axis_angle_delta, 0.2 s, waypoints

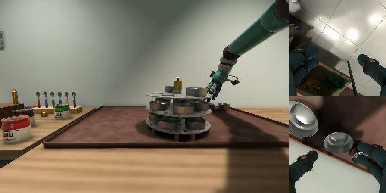R 385 -791 68, 36 -4 -93, 9 100 0, 65, tips 0 -42 145, 12 41 146, -12 41 146. L 456 357 176, 0 0 -100, 24 97 0, 66, tips 0 42 145, 12 -41 147, -12 -40 147. Base. Head -46 7. Camera 158 -66 159, 69 -71 -12, -72 -70 0

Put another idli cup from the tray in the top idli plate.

right position: -0.1 0.1 -2.0; gripper: 4.5; thumb: 0.0 1.2 0.0; index: 0.0 -1.2 0.0; middle: 0.0 -1.2 0.0
left position: 0.0 0.0 0.0; gripper: 6.7; thumb: 0.0 0.0 0.0; index: 0.0 0.0 0.0; middle: 0.0 0.0 0.0
base: 0.0 0.0 0.0
head: 0.2 0.0
